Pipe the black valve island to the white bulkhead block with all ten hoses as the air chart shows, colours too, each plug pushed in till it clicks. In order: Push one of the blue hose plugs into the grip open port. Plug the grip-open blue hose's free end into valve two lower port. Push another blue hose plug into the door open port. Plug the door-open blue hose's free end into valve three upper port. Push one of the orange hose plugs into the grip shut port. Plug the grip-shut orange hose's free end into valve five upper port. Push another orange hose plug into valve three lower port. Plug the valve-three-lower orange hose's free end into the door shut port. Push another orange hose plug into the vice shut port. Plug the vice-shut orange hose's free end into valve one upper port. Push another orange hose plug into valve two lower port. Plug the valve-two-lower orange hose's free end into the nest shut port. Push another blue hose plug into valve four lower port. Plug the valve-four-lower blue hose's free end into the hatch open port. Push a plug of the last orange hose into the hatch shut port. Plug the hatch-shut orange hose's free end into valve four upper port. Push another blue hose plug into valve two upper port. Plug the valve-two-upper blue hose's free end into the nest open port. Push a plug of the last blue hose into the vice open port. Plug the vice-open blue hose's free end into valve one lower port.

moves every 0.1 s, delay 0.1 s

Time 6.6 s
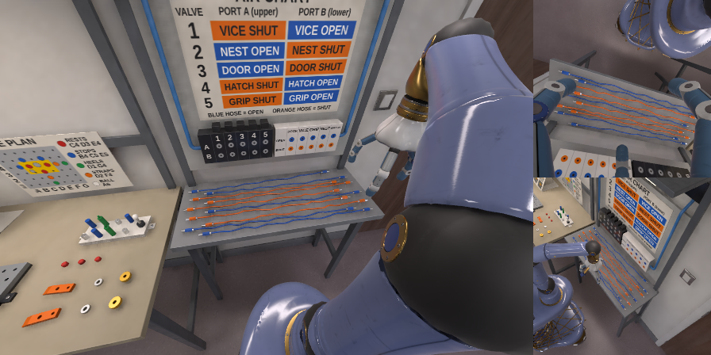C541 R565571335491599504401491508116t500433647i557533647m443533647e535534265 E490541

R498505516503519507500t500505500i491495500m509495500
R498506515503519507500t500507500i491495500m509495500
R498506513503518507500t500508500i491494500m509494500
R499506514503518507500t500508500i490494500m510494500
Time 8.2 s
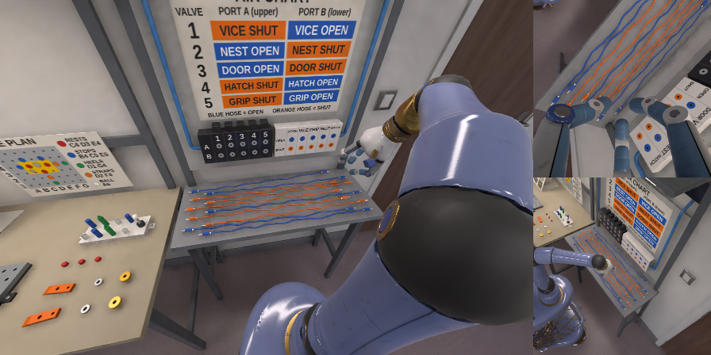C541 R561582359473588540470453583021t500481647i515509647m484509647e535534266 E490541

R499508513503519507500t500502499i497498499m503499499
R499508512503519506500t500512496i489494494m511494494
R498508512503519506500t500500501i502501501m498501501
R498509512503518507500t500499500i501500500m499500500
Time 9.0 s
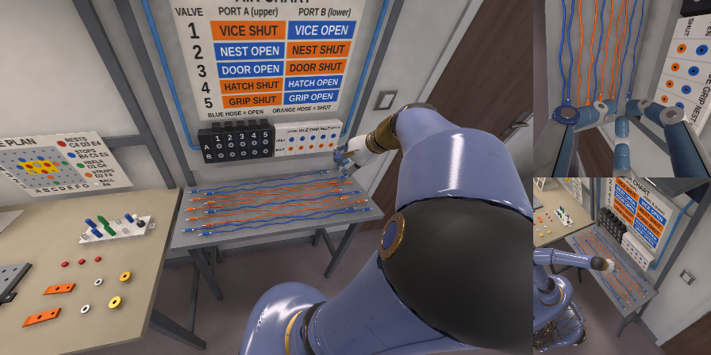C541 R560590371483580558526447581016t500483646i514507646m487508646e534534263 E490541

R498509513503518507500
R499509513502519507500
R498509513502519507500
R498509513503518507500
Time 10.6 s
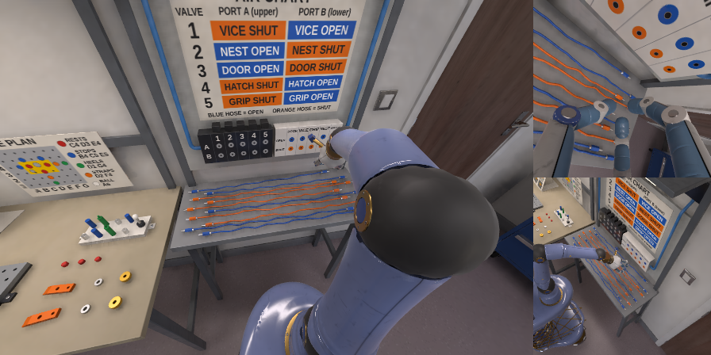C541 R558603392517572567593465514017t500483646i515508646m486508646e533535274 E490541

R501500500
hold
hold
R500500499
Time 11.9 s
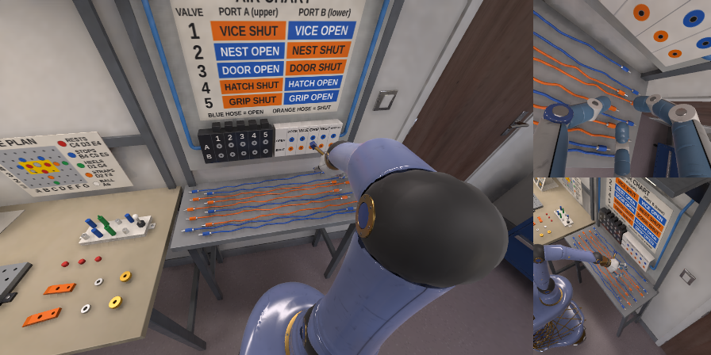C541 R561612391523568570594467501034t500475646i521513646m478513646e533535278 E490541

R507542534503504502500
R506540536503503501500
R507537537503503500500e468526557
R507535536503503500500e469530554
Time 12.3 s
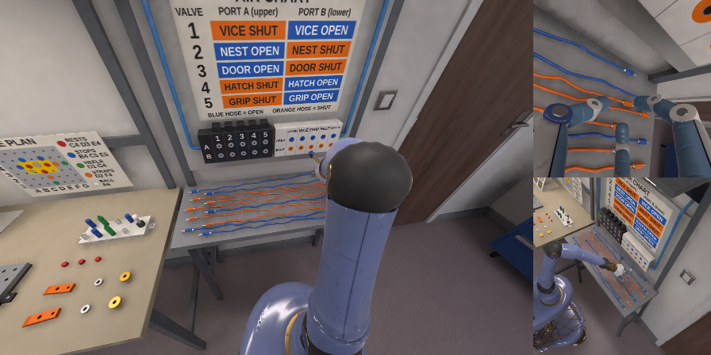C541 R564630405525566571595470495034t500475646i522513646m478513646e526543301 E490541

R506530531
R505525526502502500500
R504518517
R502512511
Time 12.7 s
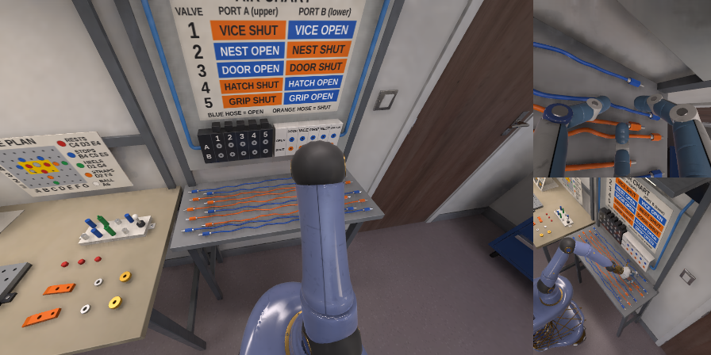C541 R567643418526565572595471491034t500475646i522513646m478513646e520553316 E490541

R501505505
hold
R500500500
hold
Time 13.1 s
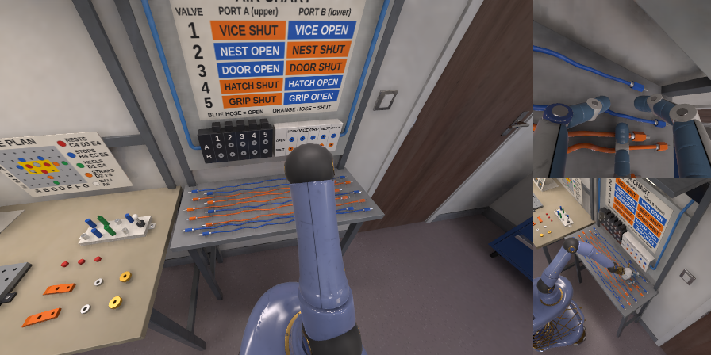C541 R567644419527564572595471491034t500475646i522513646m478513646e519555318 E490541

R500500501
R500500507500499499500
R501500514499499497500
R502501519498498496500
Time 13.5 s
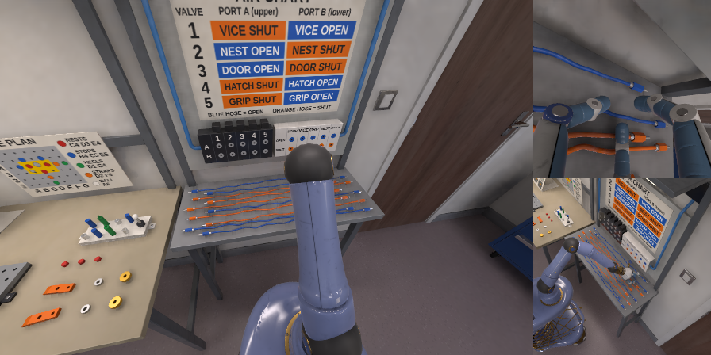C541 R567644421527564572595470491034t500475646i522513646m478513646e520556320 E490541

R501501521498498496500
R501502522499498496500
R501502522499498496500
R501505518499498497500
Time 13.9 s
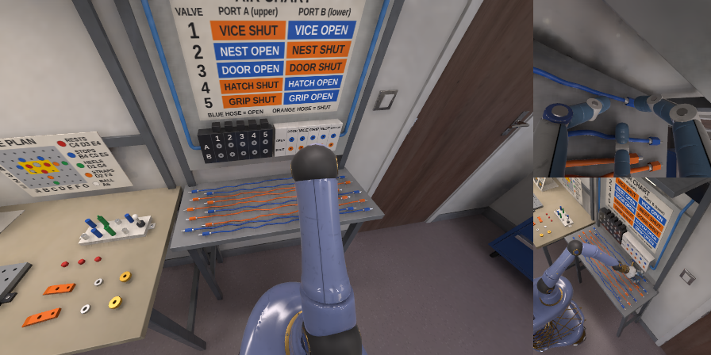C541 R567645430529564571593464495034t500475646i522513646m478513646e525560324 E490541

R501508511
R500510505500499499500
R500507502
R500504500
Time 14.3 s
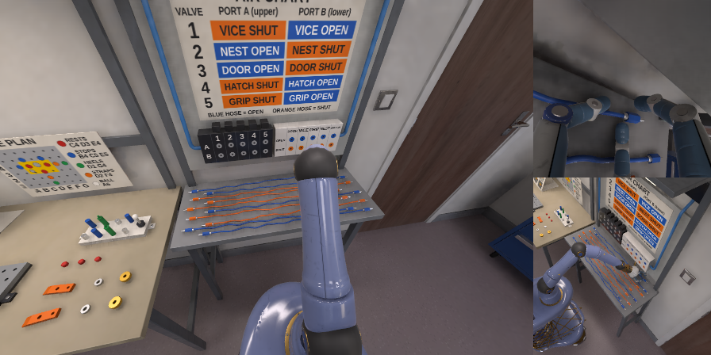C541 R567648434529564571592461497034t500476646i522513646m478513646e525563327 E490541

Rt500498501
Rm500499501
Rt500496502
R502503500t500500501i499499500m501499500
R503504500t500503501i497498500m504497500
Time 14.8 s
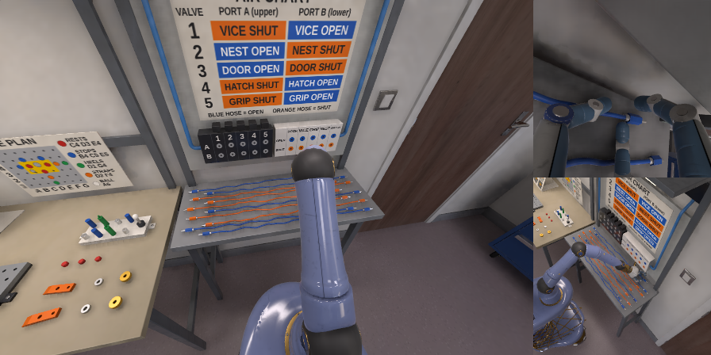C541 R567648435529564571592462497032t500477646i522513646m479513647e525563328 E490541

Rt500503501
R504504499t500503501i497498500m503497500
R504504499t500503501i497498500m503497500
R504504499t500503501i497498501m503497501
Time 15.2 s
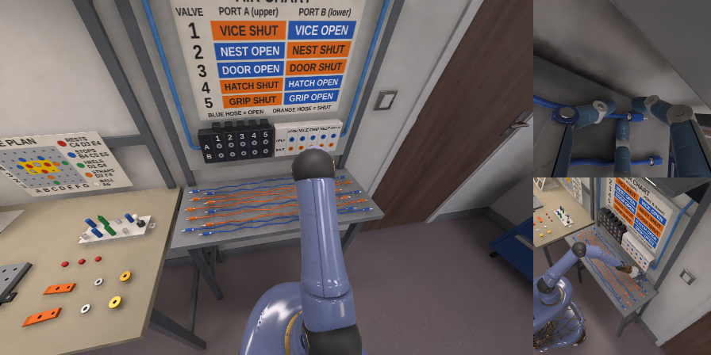C541 R568649434529564571592462497021t500484646i518510646m484510646e525563328 E490541

R503504499t500503501i497498501m503498501
Rt500503501i496498500m503497500
R502503500t500504501i495497500m504496500
Rt500504501i495497500m504495500
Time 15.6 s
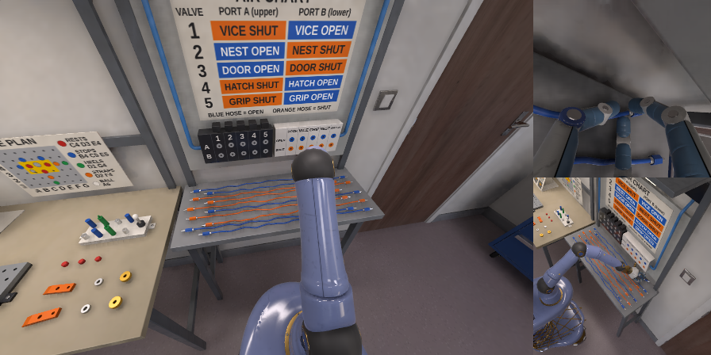C541 R569649434529564571592462497012t500489646i514508647m488509647e525564328 E490541

Rt500504501i495497500m504495500
Rt500505500i495497500m505495499
Rt500501500i495497500m506494499
Rt500500499i495497499m507493498
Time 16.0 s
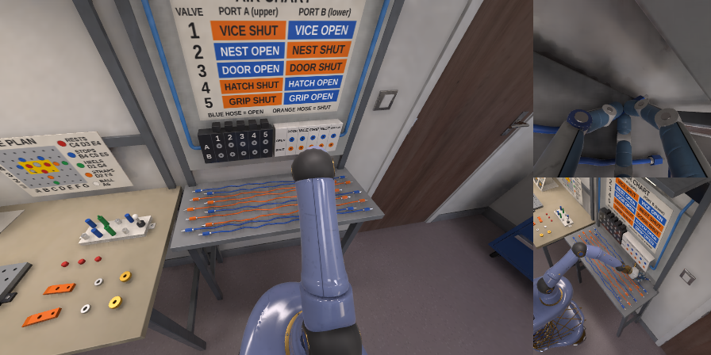C541 R569649434529564571592461497004t500493648i509505647m491509649e525564328 E490541

R501501500i494497499m502495498
R501498500i494497499
R500494499
R499489498t500503499i497499498m505496497
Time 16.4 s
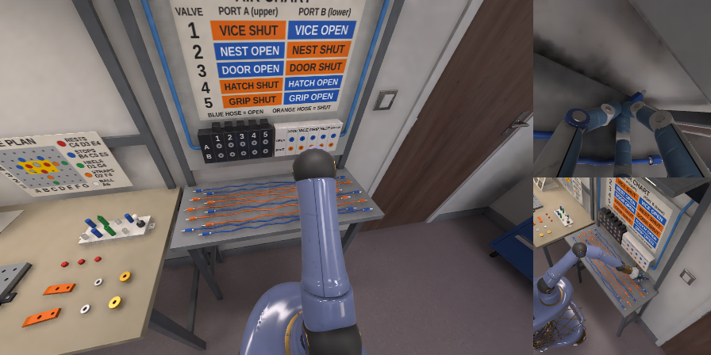C541 R569648434530564571592461496002t500490647i505503648m490507649e526563327 E490541

R498488497t500513494i486492490m517489490
R499492497t500522487i475486479m528482478
Rt500527481i469482470m534479469
Ri471483472
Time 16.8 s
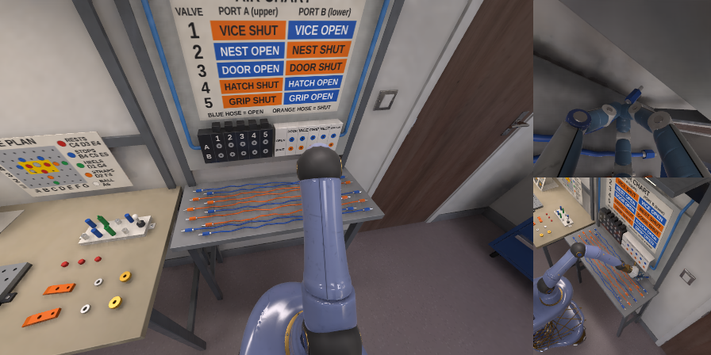C541 R569645433530564571592461496000t500492647i503502646m493506647e527560325 E490541

hold
hold
Ri494496495
Ri504502501
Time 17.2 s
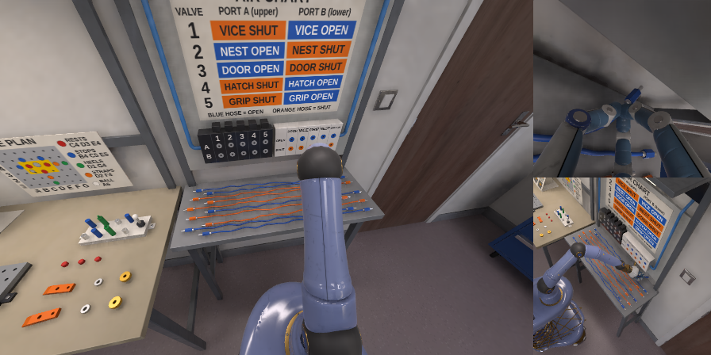C541 R569645433530564571592461496000t500492647i503502646m493506647e527560325 E490541

hold
hold
hold
hold
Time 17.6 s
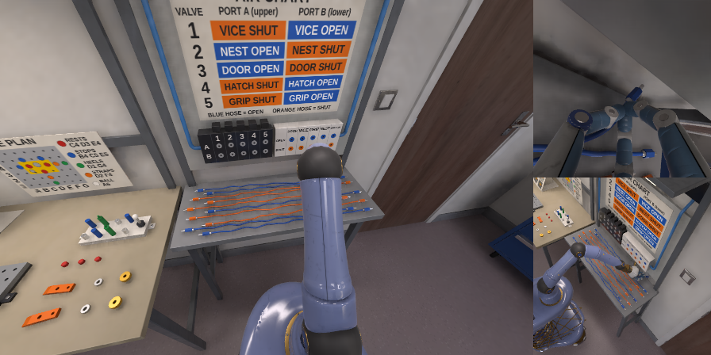C541 R569645433530564571592461496000t500496645i508506648m496506646e527560325 E490541

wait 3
R501504502
R501508503
R501508503
R500505502
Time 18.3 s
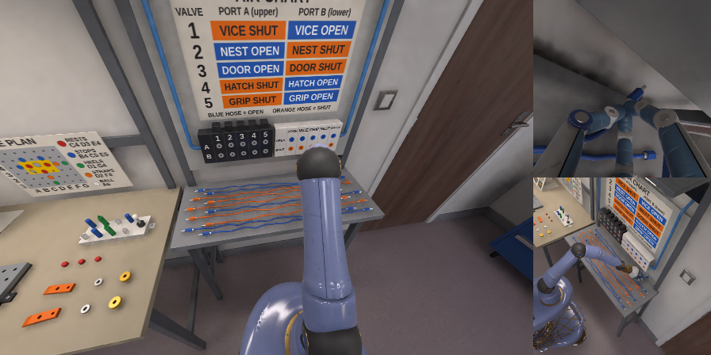C541 R569647434530564571592461496000t500496645i509506648m496507646e526562327 E490541

R501503500
hold
R500500500
hold
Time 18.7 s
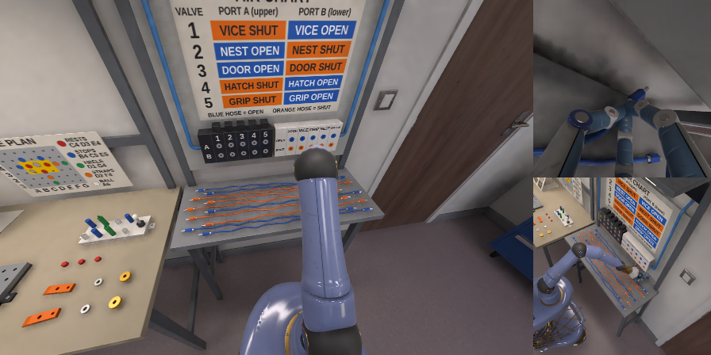C541 R569648434530564571592461496000t500496645i509506648m496507646e526563327 E490541

hold
hold
Rt500489502i502501498m495498499
Rt500481502i508504498m484504500
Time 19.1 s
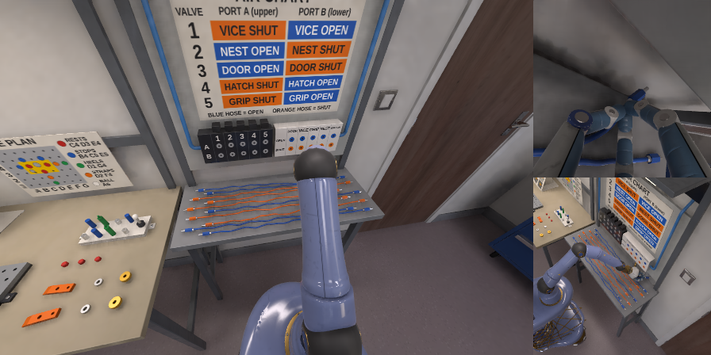C541 R569648434530564571592461496000t500495645i510506648m496506646e526563327 E490541

Rt500473502i512507499m477507500
Rt500481500i511506500m481508500
Rt500493501m493504501
Rt500498501m500501501
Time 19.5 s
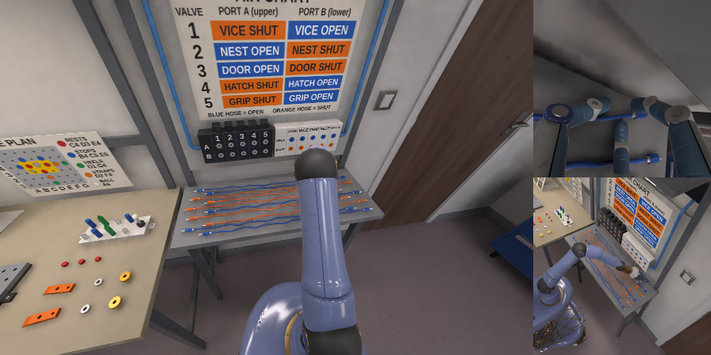C541 R569648434529564571592461496035t500473645i520512646m476512646e526563327 E490541

Rt500502500i495497498m506498499
Rt500510496i485491493m515492493
Rt500515494i479488489m521488489
Rt500498502i506503502m496502502
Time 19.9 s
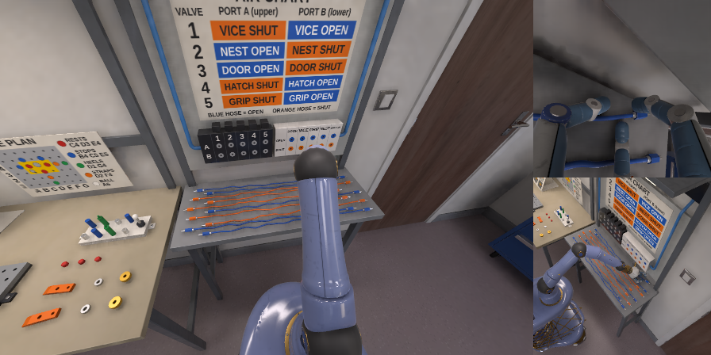C541 R569648434529564571592462497010t500483642i509505640m489506641e526563327 E490541

Ri513508506
hold
hold
R500497500t500497501
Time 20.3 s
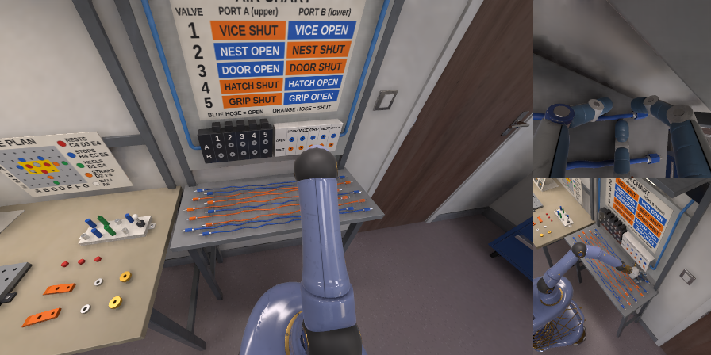C541 R569648434529564571592461496030t500477646i520512646m480512646e526563327 E490541

R500493498t500496501
R499492493
R498493488t500499500
R497494484t500501500
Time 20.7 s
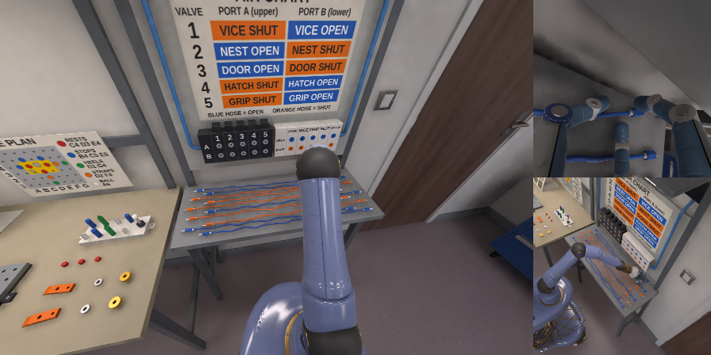C541 R569646432529564571592461497034t500474647i521513646m479512646e525560325 E490541

R498496482
R498497481e485493490
R497498481e484494491
R497498483e486495492
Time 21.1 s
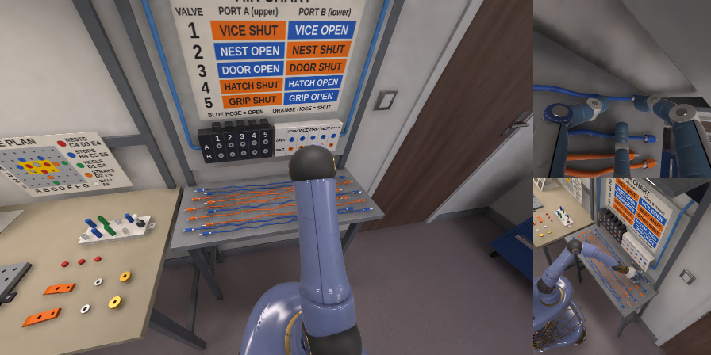C541 R568644425529564571592462497034t500475647i521513646m479512646e519557321 E490541

R498499485e489495493
R498500488e492497494
R498499492e494498495
R499499496e497499497
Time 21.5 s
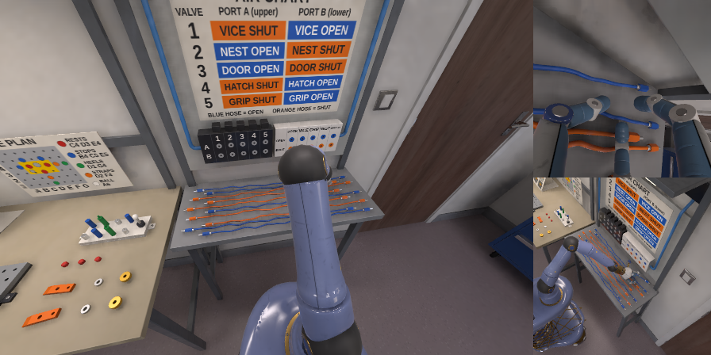C541 R567644418529564571592462497034t500475647i521513646m479512646e515555318 E490541

Re500499499
hold
hold
R503501505t500503500i498499500m502499500
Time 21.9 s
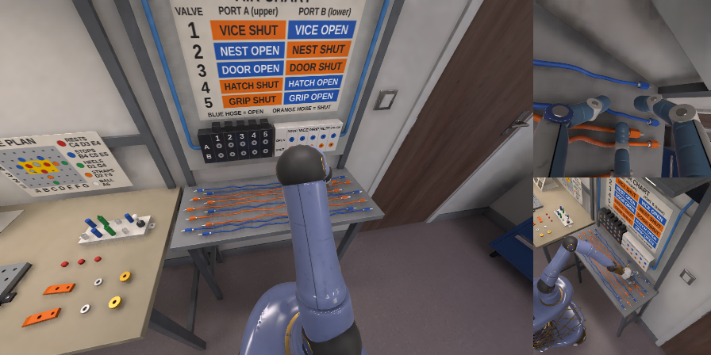C541 R567644418529564571592462497034t500475647i521513646m479512646e515555318 E490541

R505501511t500505500i496498500m504498500
R508502517i496497500
R508502519t500506497i493495497m507496497
R508503520t500501500i499499500m501499500
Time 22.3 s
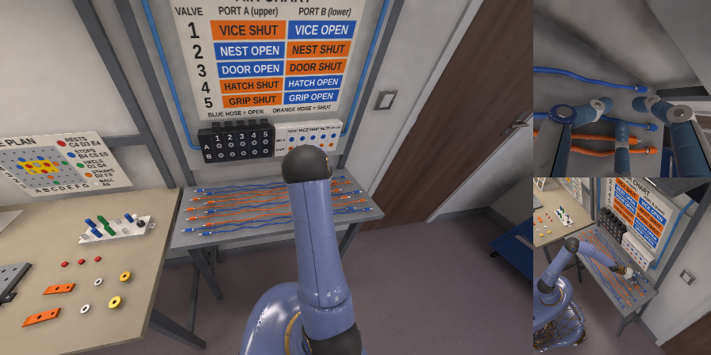C541 R569644423530564571592461496025t500480647i518511646m482510646e521557321 E490541

R508502520
R509503520500499500500
R509504519m499501501
R507506515
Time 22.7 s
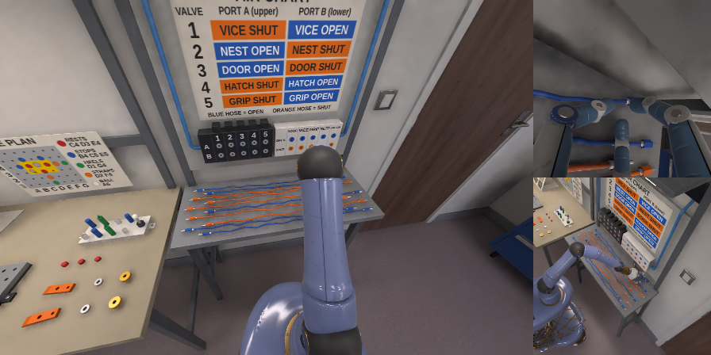C541 R573646433530564571592461497024t500480647i517510646m483510646e530561326 E490541

R504508510
R501508505
R500507501
R500505500
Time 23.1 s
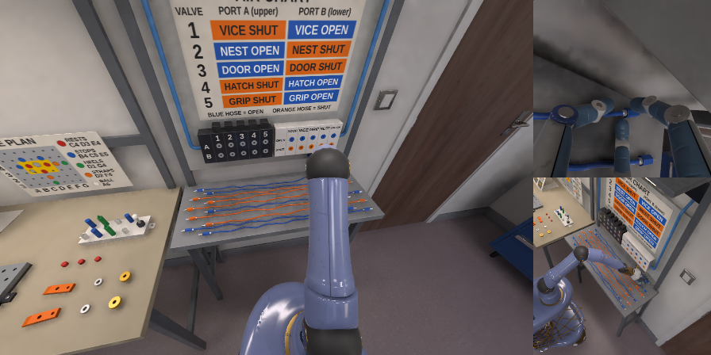C541 R574648436529564571592461497023t500482646i517510646m483510647e531564328 E490541

hold
Rt500497501
Rt500496501m499499500
Rt500500501i498499500m501497500
Rt500502501i496498500m503497500
Rm503497500
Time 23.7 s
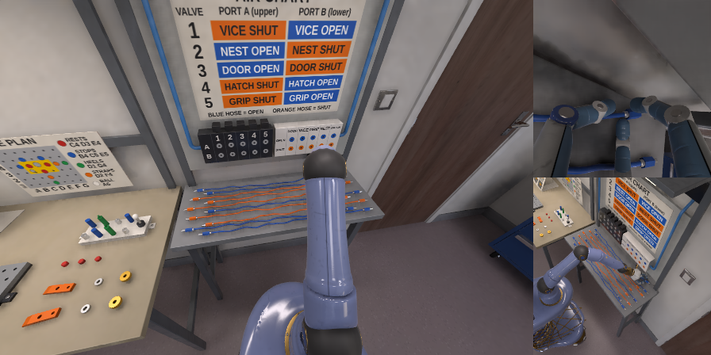C541 R574649436529564571592461497018t500484645i516509646m485510646e531564329 E490541

Rt500502501i496498500m503497500
Rt500502501i496498500m503497500
Rt500503501i496498500m504497500
Rt500503501i496498500m504496500
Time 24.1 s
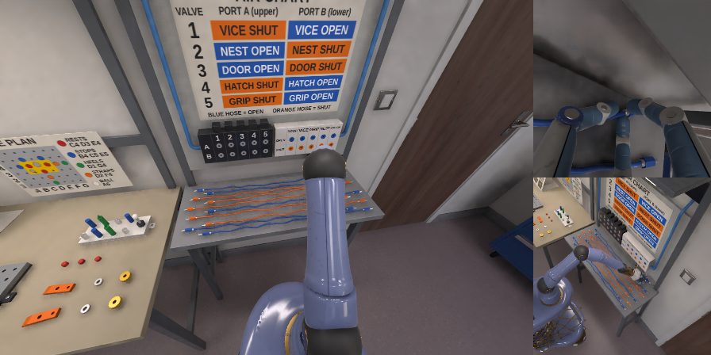C541 R574649436529564571592461497011t500488646i512507647m488508647e531564329 E490541

Rt500503501i496497500m504496500
Rt500504500i496497500m505495499
Rt500505500i496497500m506495499
Rt500506500i495498500m507494499
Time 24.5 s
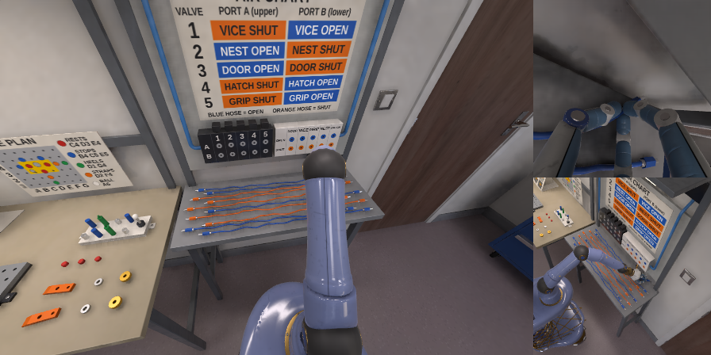C541 R574649436529564571592461497004t500491647i508504647m490508648e531564329 E490541

Rt500500499i495497499m502496498
Ri494496499
Rt500508497i493496496m510492494
Rt500518491i482489486m523485485
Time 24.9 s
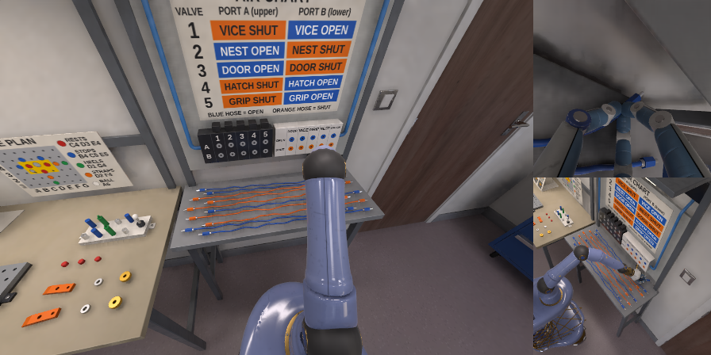C541 R574649436529564571592461497001t500490647i504502648m491507648e531564329 E490541

Rt500527484i473484475m533479473
R501500499t500528481i469482470m535477468
R501497499
R500493500i470482471
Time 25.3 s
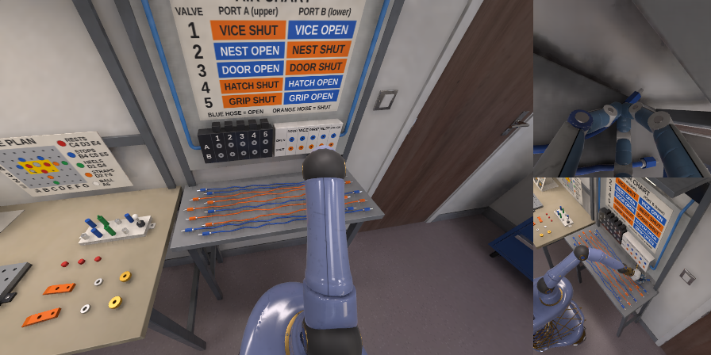C541 R574649435529564571592461497000t500493647i504502647m493506648e531564328 E490541

R499486499t500523485i475485478m528481476
R499483497t500517490i482489486m521485484
R499488497t500515492i485491489m519487487
hold
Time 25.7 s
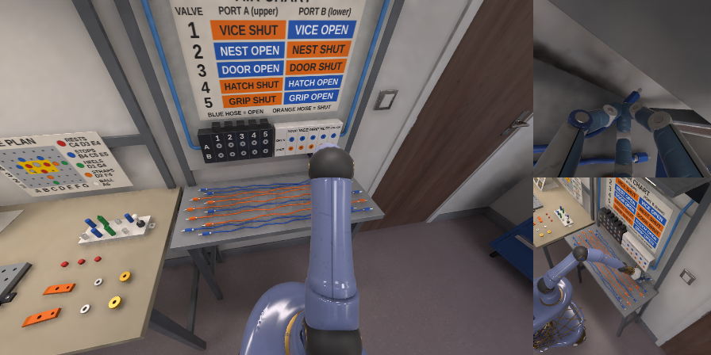C541 R574644435529564571592461497000t500493647i504503647m493507648e534560325 E490541

hold
hold
Ri503501500
hold
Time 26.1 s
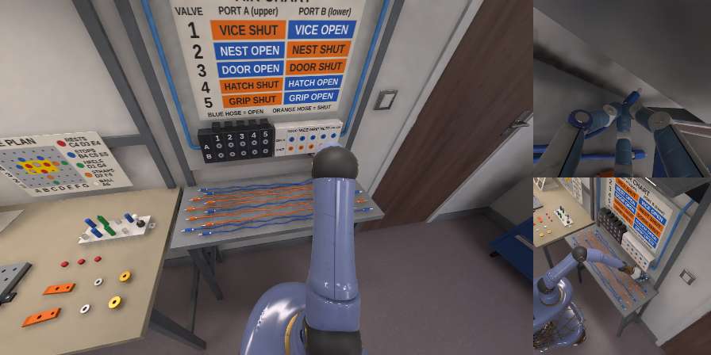C541 R574644435529564571592461497000t500493647i504504647m493507648e535560325 E490541

hold
hold
hold
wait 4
R500500498500499500500
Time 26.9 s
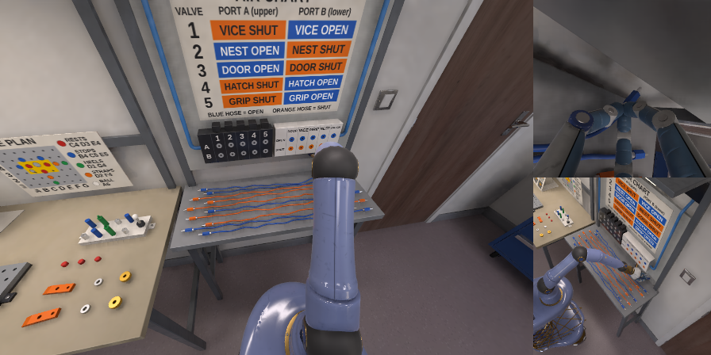C541 R574644435529564571592461497001t500494647i507505647m493507648e535560325 E490541

R501500496500498501500
R501500495500496501500
R501500493500495500500
R501501491500494500500
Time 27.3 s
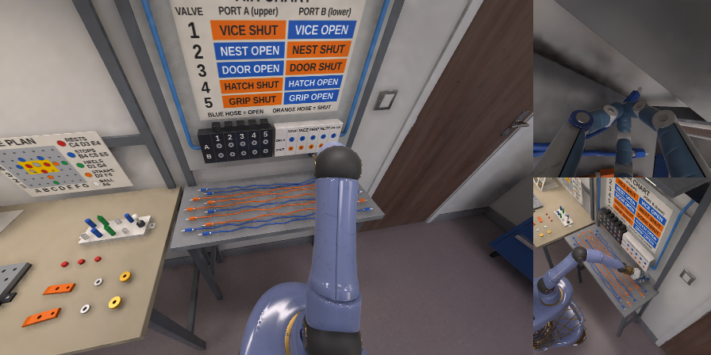C541 R574644433526564572592462501001t500494647i507505647m493507648e536559323 E490541

R502501488500494500500e503494494
R503499484500493500500e504491491
R502495480500492500500e508488485
R502486472500490501500e516481474
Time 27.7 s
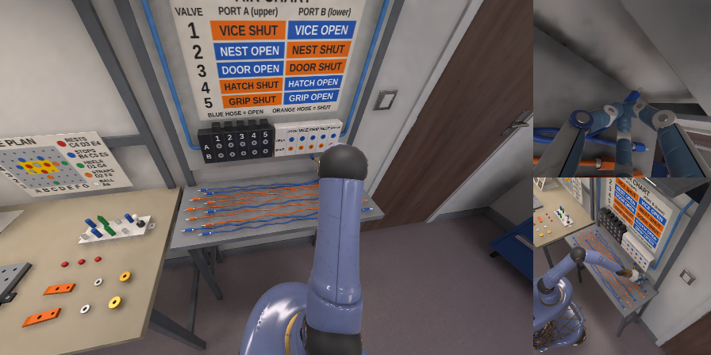C541 R575644428520564574592461509001t500494647i507505647m493507648e538555319 E490541

R502475467499489501500e520475463
R499465465499489500500e514473458
R497461467499491500500
R494458470500492501500
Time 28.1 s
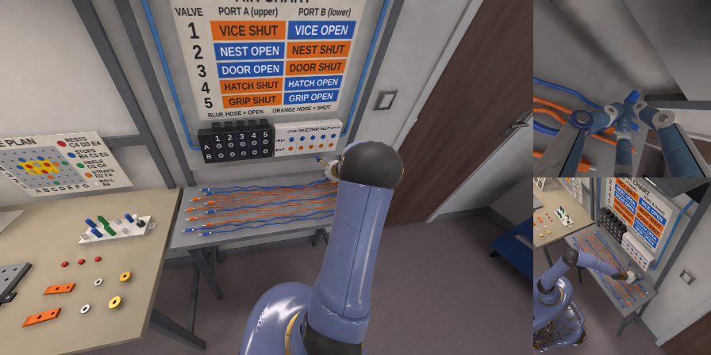C541 R574632415509564576589461523001t500494647i507505647m493507648e543545303 E490541

R493456472499492501500
R490454475499492500500
R488456478499493500500
R490465485499494500500
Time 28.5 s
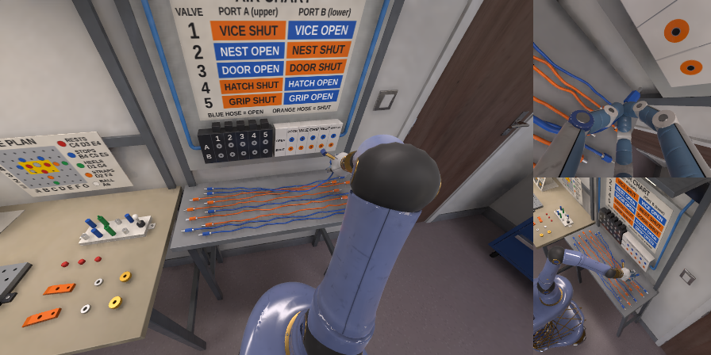C541 R571614403500564577586461532001t500494647i507506647m493507648e538538288 E490541

R492475491499496500500
R493481495499497500500
R493482494500497501500
R492482495500496500500e490498493
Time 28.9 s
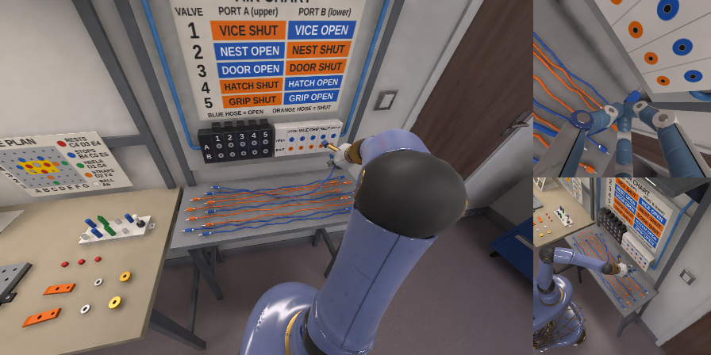C541 R567604399496565576584461537001t500494647i507506647m493507648e536536282 E490541

R490481496500496500500e484499496
R486481497500496500500e482499498
R487482497500496500500e483500498
R487481498500496499500e483500499
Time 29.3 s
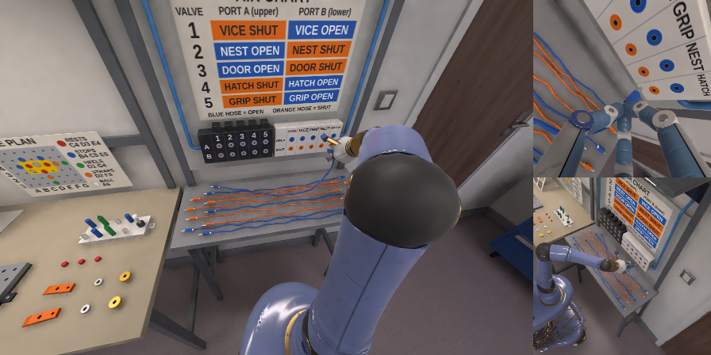C541 R562596397490565576582462543001t500494647i507506647m493507648e530536280 E490541

R486482499500495499500e484501500
R480484502500494500500e486501502
R476487507500493500500e487502506
R479494511500495500500
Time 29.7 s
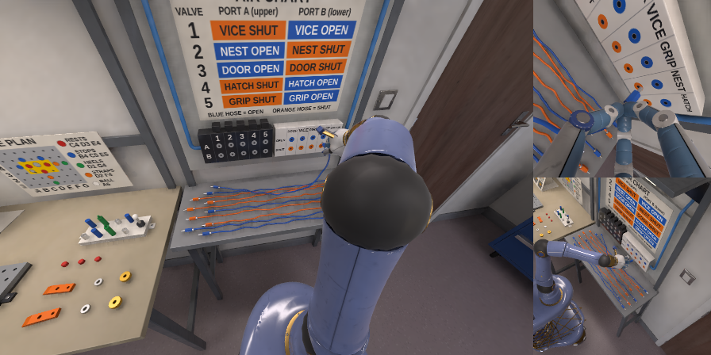C541 R555590397486565575579462548001t500494647i507506647m493507648e524536281 E490541

R487500512500497500500
R495502508
hold
hold
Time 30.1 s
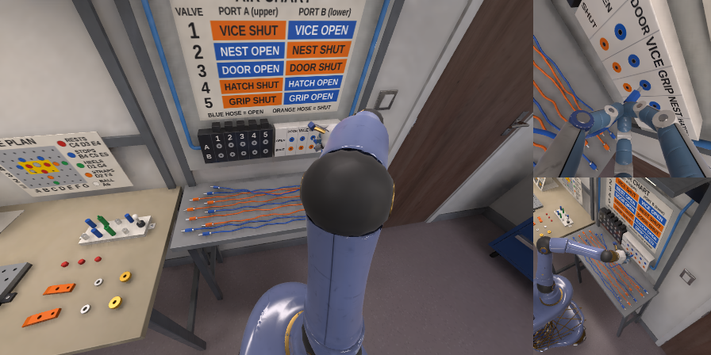C541 R550589401483565574577462551000t500494647i507506647m493507648e521537285 E490541

hold
hold
hold
hold
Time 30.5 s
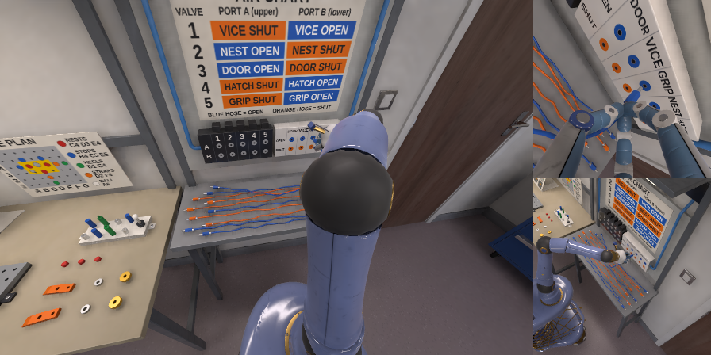C541 R550589401483565574577461551000t500494647i507506647m493507648e521537285 E490541

R500500504501500500500
R500500508
R501502508501501500500
R502502505
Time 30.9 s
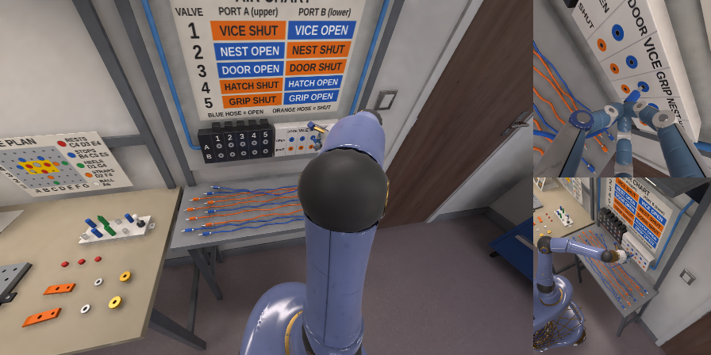C541 R550589403483564575577461551000t500494647i507506647m493507648e520538287 E490541

R501502503
R501502503
R501502503
R501501503
